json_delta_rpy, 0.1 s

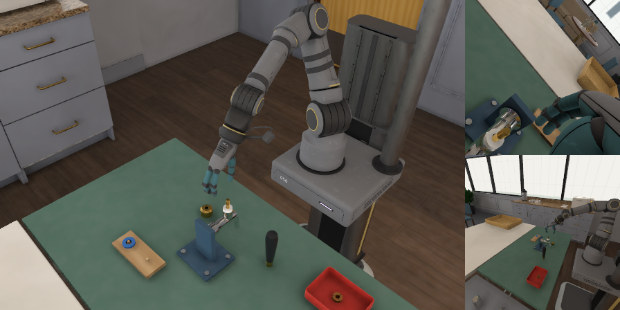R 439 -37 183, 1 0 -100, 100 7 1, 51, tips 12 7 105, 20 71 105, 5 71 106. Base. Camera 943 517 899, -54 -55 -64, -72 70 0

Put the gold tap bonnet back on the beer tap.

{"arm": {"position": {"x": -3.4, "y": -17.1, "z": -17.5}, "rotation": {"roll": -0.2, "pitch": 0.0, "yaw": 5.6}}}
